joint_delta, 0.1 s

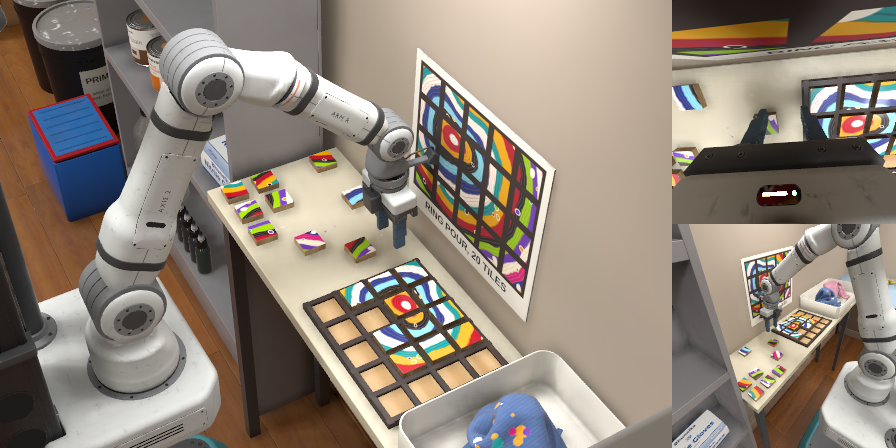R joints 2 20 112 0 44 -1, 549 -22 866, 7 -1 -100, -3 -100 1, 47. Torso joints 372. Camera -172 -1079 2057, 37 64 -68, 87 -50 0

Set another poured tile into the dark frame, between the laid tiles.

R428501498495495571500
